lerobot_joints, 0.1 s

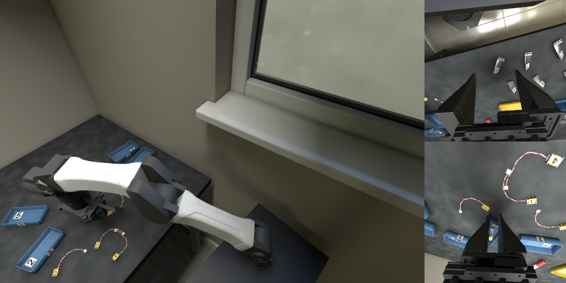R joints 34 62 35 75 100 9, 485 -40 870, 22 -6 -97, -39 91 -14, 14. L joints -8 -3 118 64 89 -7, 271 333 929, 2 -1 -100, -2 100 -1, 75. Camera 12 -58 1510, 51 -51 -70, -71 -71 0
{"right_j1.pos": 34.0, "right_j2.pos": 61.8, "right_j3.pos": 34.6, "right_j4.pos": 74.8, "right_j5.pos": 99.8, "right_j6.pos": 9.0, "right_grip.pos": 18, "left_j1.pos": -7.8, "left_j2.pos": -3.1, "left_j3.pos": 118.1, "left_j4.pos": 63.9, "left_j5.pos": 89.4, "left_j6.pos": -6.9, "left_grip.pos": 100}

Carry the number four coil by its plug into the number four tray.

{"right_j1.pos": 36.1, "right_j2.pos": 63.4, "right_j3.pos": 34.6, "right_j4.pos": 78.7, "right_j5.pos": 102.7, "right_j6.pos": 6.4, "right_grip.pos": 22, "left_j1.pos": -7.8, "left_j2.pos": -3.1, "left_j3.pos": 118.1, "left_j4.pos": 63.9, "left_j5.pos": 89.4, "left_j6.pos": -6.9, "left_grip.pos": 100}
